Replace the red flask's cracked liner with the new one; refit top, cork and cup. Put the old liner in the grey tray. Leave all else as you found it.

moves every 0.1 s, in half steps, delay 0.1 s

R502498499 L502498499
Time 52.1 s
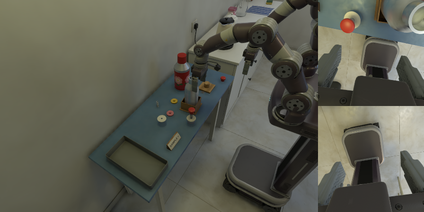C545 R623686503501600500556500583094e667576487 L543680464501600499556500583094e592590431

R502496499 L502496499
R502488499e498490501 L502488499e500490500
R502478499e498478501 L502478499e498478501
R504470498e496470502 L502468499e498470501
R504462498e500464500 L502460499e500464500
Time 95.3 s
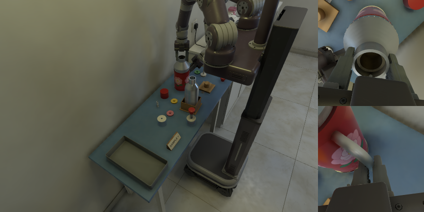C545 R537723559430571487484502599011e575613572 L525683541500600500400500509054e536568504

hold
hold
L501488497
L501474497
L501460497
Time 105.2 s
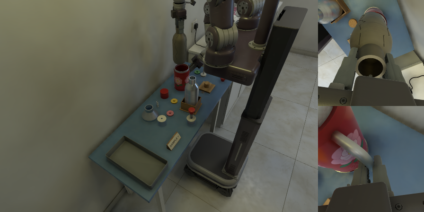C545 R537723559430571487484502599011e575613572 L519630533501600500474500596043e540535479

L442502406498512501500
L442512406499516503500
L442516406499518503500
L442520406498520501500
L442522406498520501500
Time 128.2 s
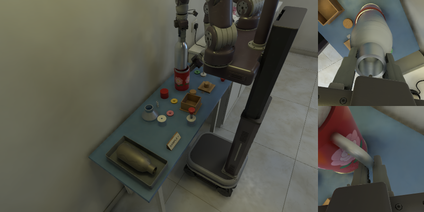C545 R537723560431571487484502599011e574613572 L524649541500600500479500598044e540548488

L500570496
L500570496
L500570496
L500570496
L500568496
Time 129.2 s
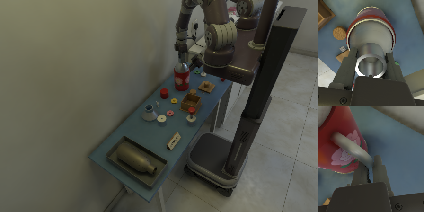C545 R537723560431571487483502599011e575613572 L524686541500600500479500598044e537573500

L500510496
L500504496
hold
hold
R499498498 L500504496500500500530
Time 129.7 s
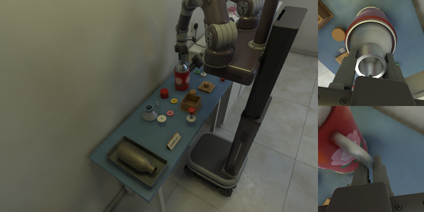C545 R537723560431571487484502599011e575613572 L524688541500600500479500598044e536575501

hold
hold
L499496498
L501494497
L501486497
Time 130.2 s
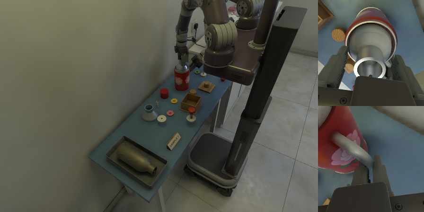C545 R537723560431571487483502599011e575613572 L524688541500600500479500598074e536575501

L501476497
L500462496
L498450496
L493454490
L484464481500498500500
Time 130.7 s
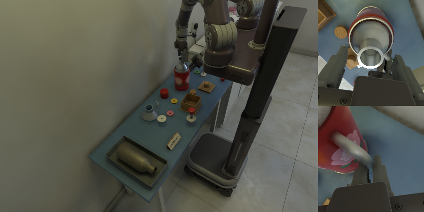C545 R537723560431571487484502599011e575613572 L524679541500600500479500598074e537569499

L468484464500496500500
L451502448500492500500
L439516431500484500500
L435526422498480501500
L436534420498476501500
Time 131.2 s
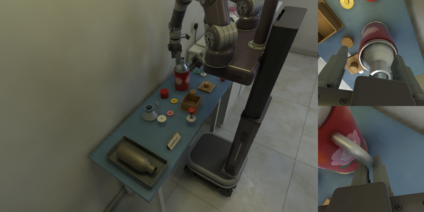C545 R537723560431571487483502599011e575613572 L512679528501600500470500596074e530564493

L437538421499474503500
L436540420499474503500
L436542420501474502500
L437544421500474500500
L438544423498474501500
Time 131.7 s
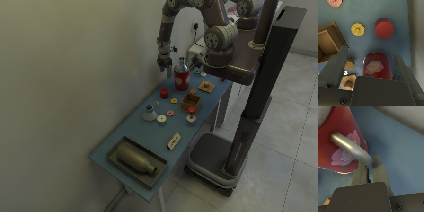C545 R537723560431571487483502599011e575613572 L495690507501600500448500586074e516570484

L438544421499474503500
L439546422499474503500
L439546422499474503500
L439546422499474503500
L441546426499480503500
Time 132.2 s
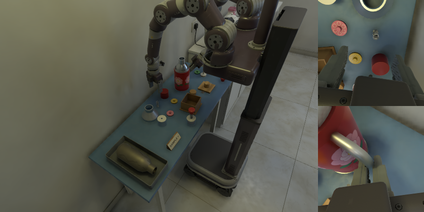C545 R537723560431571487483502599011e575613572 L478703486501600500429500570074e502580473

L445544431501486502500
L457534445501492502500
L471524461498496501500
L486512480
hold
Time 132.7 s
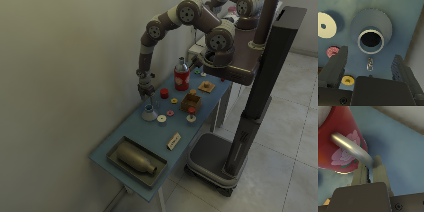C545 R537723560431571487484502599011e575613572 L466712472501600500422501563074e493591462

hold
hold
hold
L501518497
L501538497
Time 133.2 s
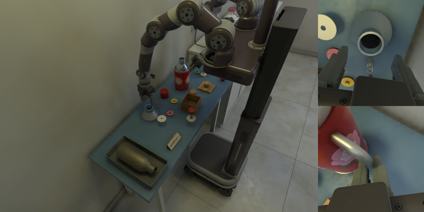C545 R537723560431571487484502599011e575613572 L466713472500600500423500563074e492592462

L503550496
L503552496501500502500
L503546496
L501534497
L502526499
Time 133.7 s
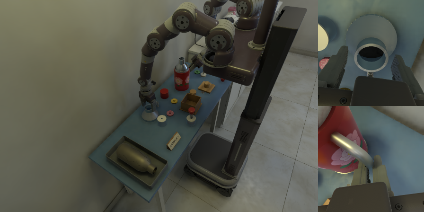C545 R537723560431571487483502599011e575613572 L466726471500600500422500563074e492604462

L502520499
hold
hold
L500498500
hold
L501498497500500500460
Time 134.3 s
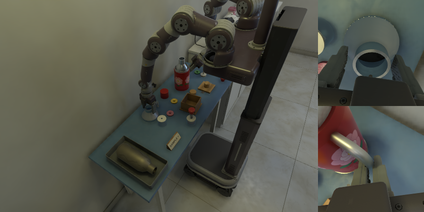C545 R537723560431571487483502599011e575613572 L466730471500600500422500563074e492609462

L501498497500500500460
L502498499500500500460
L502498499500500500490
L502496499500500500490
L499488498500500500490
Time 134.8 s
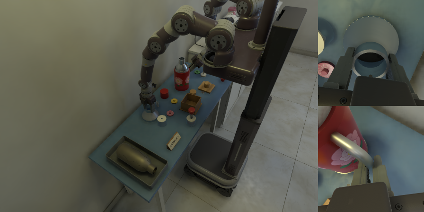C545 R537723560431571487483502599011e575613572 L466730471500600500422500563053e492609462

L500474500
L503458501
L505442502
L514424511500496500500
L523410525500492500500
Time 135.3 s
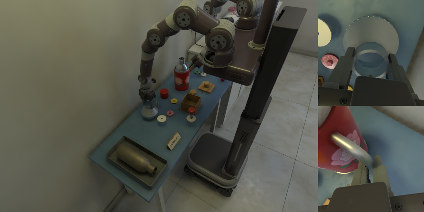C545 R537723560431571487484502599011e575613572 L467719472499600500422500563053e492600462

L532406536501488497500
L538408544501484497500
L545414549499482498500
L548418555499480498500
L552422559501480497500
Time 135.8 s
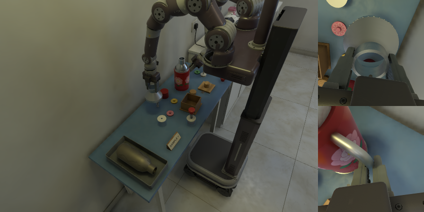C545 R537723560431571488484502599011e575613572 L476695484499600499414499552053e500576469

L556426562501480497500
L557430564501480497500
L559434565501480497500e555454523
L561438569501478497500e556460520
L562442570501478497500e554466521
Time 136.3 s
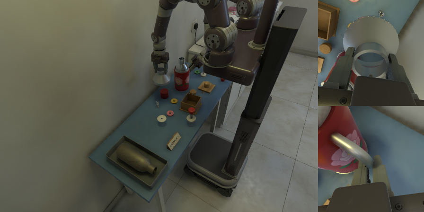C545 R537723560431571487484502599011e575613572 L491676501499600499406499534053e515559476

L564446571502480499500
L565450573502480499500
L569454576501480497500
L570460578501480497500
L570472578501484497500
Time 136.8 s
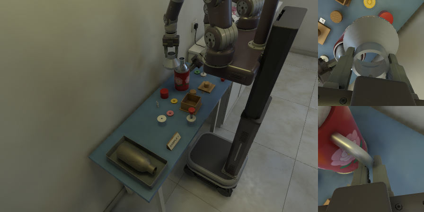C545 R537723560431571488484502599011e575613571 L509662522499600500401499515053e529552483

L568482579501486497500
L561498569
L549514552502496499500
L530530530
L512544512
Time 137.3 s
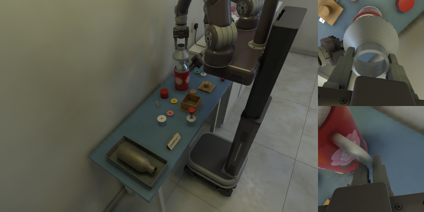C545 R537723560431571487484502599011e575613572 L524662540500600499400500507053e538555492

L504554503
L501558497
L501550497
L503536496
L503516496
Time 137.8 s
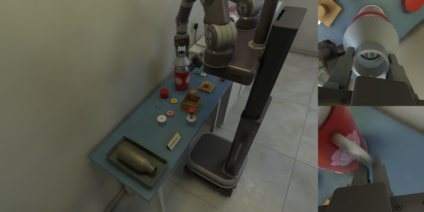C545 R537723560431571487484502599011e575613572 L524676541500600500400500507053e537565498

hold
hold
hold
L501500497
L500504496
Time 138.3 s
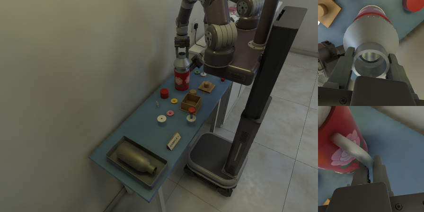C545 R537723560431571487484502599011e575613572 L525677541500600500400500507053e537566499

L500504496
L501504497
L501506497
L501506497
L501506497
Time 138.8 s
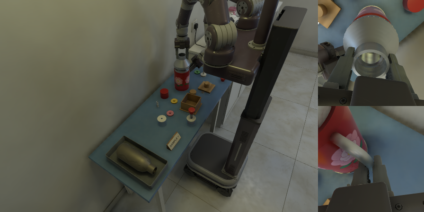C545 R537723560431571487484502599011e575613572 L525679541500600500400500507053e537568499

L501504497
L500504496
L500504496
L501502497
L501500497
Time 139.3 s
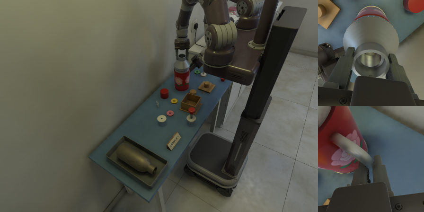C545 R537723560431571487484502599011e575613572 L525681541500600500400500507053e537569500

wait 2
L501500497
L499502498
L499504498
L501506497
L501508497
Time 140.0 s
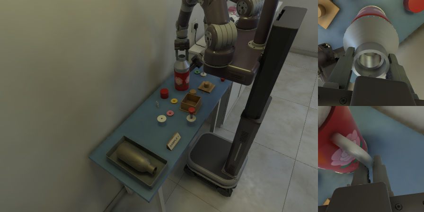C545 R537723560431571487484502599011e575613572 L525682541500600500400500507053e537570500

L501508497
L501508497
L501506497500504500500
L501502497500524500500
L501502497501550502500
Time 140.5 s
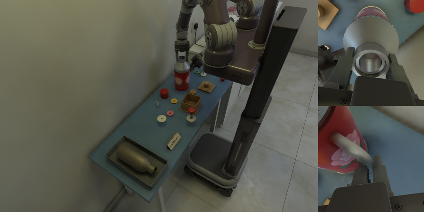C545 R537723560431571487484502599011e575613572 L525685541500600500400500508053e537572501

L501504497501576502500
L499504498501596502500
L501504497501606502500
L501504497501610502500
L501504497501612502500
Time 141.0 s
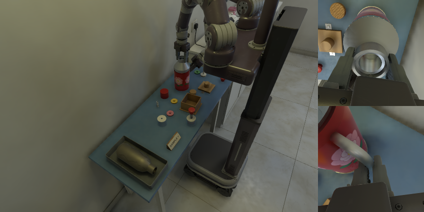C545 R537723560431571487484502599011e575613572 L525685541500600500431500573053e536572501

L501504497501610502500
L501504497501610502500
L500504496503610501500
L500504496503610501500
L501504497503612501500
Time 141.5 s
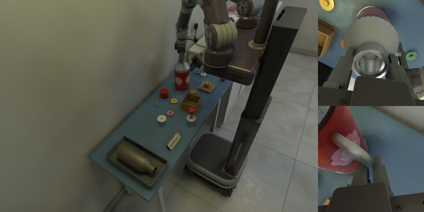C545 R537723560431571487484502599011e575613572 L525685541500600499528500596053e536572501

L501504497503612501500e501508497
L501504497503610501500
L500504496503610501500
L500504496503610501500
L501504497503610501500
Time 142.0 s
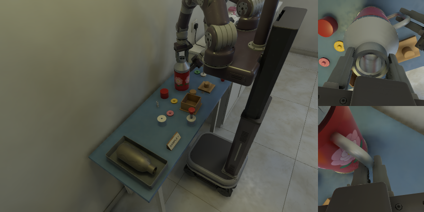C545 R537723560431571487484502599011e574613572 L525685541500600499597500524053e537572501

L501504497501610502500
L500504496501610502500
L500504496503610501500
L500504496501608502500
L500504496501602502500
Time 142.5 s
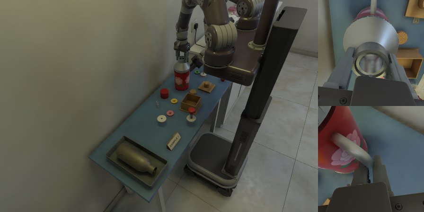C545 R537723560431571487484502599011e574613572 L525685541500600500570500429053e536572501

L498504496501580502500
L500504496501556502500
L500504496501530502500
hold
hold
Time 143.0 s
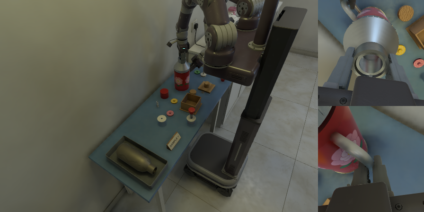C545 R537723560431571487484502599011e574613572 L525685541500600499513499401053e536572501

L498504496500502500517
hold
L501500497503500501500
hold
L500498496501496502500
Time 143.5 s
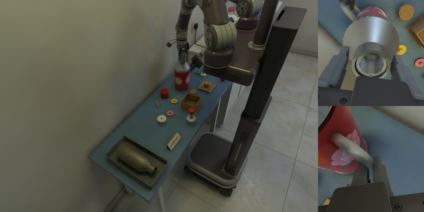C545 R537723560431571487483502599011e574613572 L525686541501600500512500401070e536573501

L500498496500476500500
L501498497500450500500
L501498497500422500500
L501498497500404500500
L501498497502394499500
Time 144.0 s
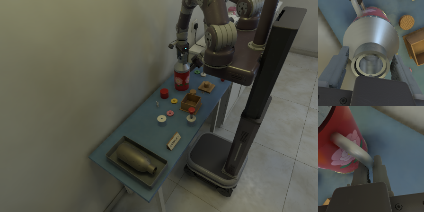C545 R537723560431571487484502599011e574613572 L525686541500600500547500412070e537573501

L501498497501392497500
L501498497499392498500
L501500497500390500500
L501500497500390500500
L500498496502392499500
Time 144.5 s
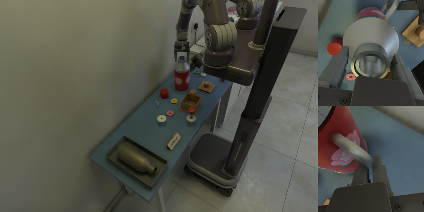C545 R537723560431571487484502599011e574613572 L525686541500600500600500494070e537573502

L500498496502392499500
L501498497499390498500
L501498497499390498500
L499498498502390499500
L501498497502390499500
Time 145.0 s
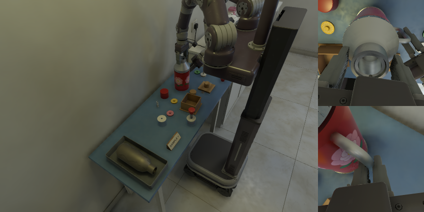C545 R537723560431571487484502599011e574613572 L525686541500600500556500583070e536573502

L501498497500392500500
L501498497500392500500
L501498497502390499500
L501498497502390499500
L501498497500392500500
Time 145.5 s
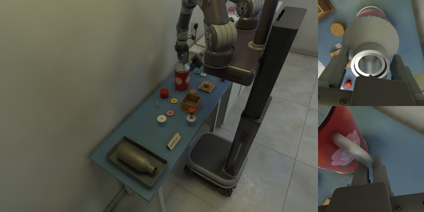C545 R537723560431571487484502599011e574613572 L525686541500600500456500590070e536572502

L501498497499394498500
L501498497502400499500
L500498496500422500500
L500498496500446500500
L499498498500470500500
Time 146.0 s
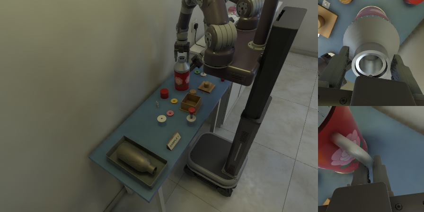C545 R537723560431571487484502599011e574613572 L525686541500600500402500519070e536572502

Le503508488
hold
hold
L502500495500500500460
L500500496500500500460
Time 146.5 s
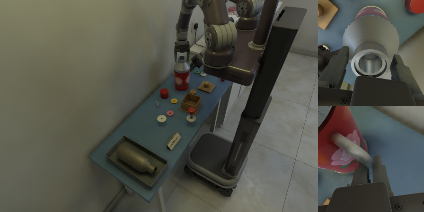C545 R537723560431571487484502599011e574613572 L525686541500600500400500506070e536573502

L501498497500502500460
L501498497500502500490
L501498497500504500490
L500498496500524500490
L500500496503550501500
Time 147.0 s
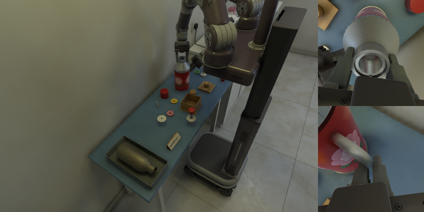C545 R537723560431571487484502599011e574613572 L525686541500600499400500507054e537573502

L501500497501576502500
L501500497501596502500
L499500498500606500500
L499500498501608502500
L501500497501610502500
